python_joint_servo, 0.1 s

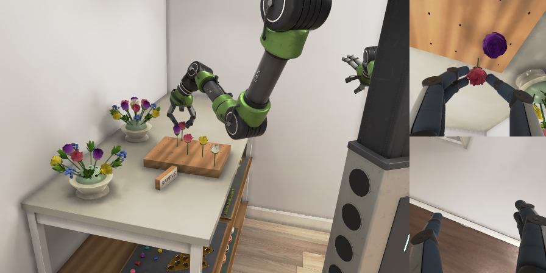R joints 17 -6 138 -12 -92 -19, 537 -381 1162, 94 -25 -22, 29 31 90, 126, tips 0 -75 146, 12 74 147, -12 74 147. L joints 7 20 89 -30 -80 -114, 645 332 965, 20 -8 -98, 33 94 -1, 29, tips 0 23 146, 12 -23 147, -12 -23 147. Torso joints 708. Base. Camera -649 676 1471, 87 -30 -39, -31 -95 3
right.servo_j([0.300, -0.107, 2.416, -0.218, -1.610, -0.339])
right.gripper.move(0.126)
right.move_thumb(0.000, -0.075, 0.146)
right.move_index(0.012, 0.074, 0.147)
right.move_middle(-0.012, 0.074, 0.147)
left.servo_j([0.123, 0.346, 1.553, -0.532, -1.405, -1.997])
left.gripper.move(0.029)
left.move_thumb(0.000, 0.023, 0.146)
left.move_index(0.012, -0.023, 0.147)
left.move_middle(-0.012, -0.023, 0.147)
torso.move(0.708)
base.move(0.000, 0.000, 0.000)

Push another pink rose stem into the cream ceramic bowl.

left.servo_j([0.124, 0.350, 1.569, -0.530, -1.420, -2.008])
left.gripper.move(0.014)
left.move_thumb(0.000, 0.016, 0.144)
left.move_index(0.012, -0.017, 0.146)
left.move_middle(-0.012, -0.019, 0.146)
